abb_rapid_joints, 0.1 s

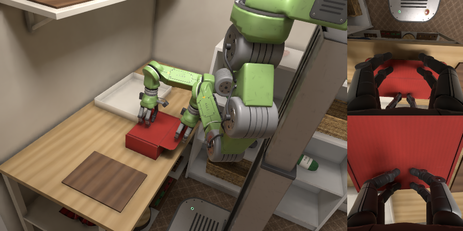R joints -19 -10 40 65 145 116 71, 454 -52 96, 0 7 -100, 1 100 7, 20, tips 18 -18 146, 18 18 146, -18 18 147, -18 -17 146. L joints -59 -35 47 85 27 -109 3, 268 -50 97, 18 -3 -98, 1 100 -3, 55, tips 19 36 146, 18 -36 146, -18 -36 147, -18 36 147. Torso joints 806. Base. Camera 43 831 854, 25 -77 -59, -91 -39 13
T_ROB_R: MoveAbsJ [-19.0,-9.8,40.5,65.5,144.8,116.4,71.0], vmax, fine, tool0;
T_ROB_R: g_MoveTo 19.6;
T_ROB_R: Set_thumb [18.4,-17.8,145.6];
T_ROB_R: Set_index [18.4,17.8,146.4];
T_ROB_R: Set_middle [-18.4,18.0,146.5];
T_ROB_R: Set_ring [-18.4,-17.1,146.0];
T_ROB_L: MoveAbsJ [-59.0,-35.2,46.5,84.9,27.1,-108.5,3.3], vmax, fine, tool0;
T_ROB_L: g_MoveTo 55.1;
T_ROB_L: Set_thumb [18.6,35.6,146.2];
T_ROB_L: Set_index [18.4,-35.5,146.4];
T_ROB_L: Set_middle [-18.4,-35.5,146.6];
T_ROB_L: Set_ring [-18.4,36.3,146.7];
Set_torso [805.9];
Set_base [0.0,0.0,0.0];

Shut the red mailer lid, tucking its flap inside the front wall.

T_ROB_R: MoveAbsJ [-18.8,-9.9,40.1,65.6,145.4,115.6,71.3], vmax, fine, tool0;
T_ROB_R: g_MoveTo 8.5;
T_ROB_R: Set_thumb [18.4,-12.8,144.6];
T_ROB_R: Set_index [18.4,8.8,143.4];
T_ROB_R: Set_middle [-18.4,8.0,143.5];
T_ROB_R: Set_ring [-18.4,-9.1,143.0];
T_ROB_L: MoveAbsJ [-58.9,-35.1,46.6,84.9,27.2,-108.6,3.2], vmax, fine, tool0;
T_ROB_L: g_MoveTo 55.4;
T_ROB_L: Set_thumb [18.6,35.7,146.2];
T_ROB_L: Set_index [18.4,-35.8,146.5];
T_ROB_L: Set_middle [-18.4,-35.7,146.6];
T_ROB_L: Set_ring [-18.4,35.8,147.0];
Set_base [-0.2,0.0,0.0];
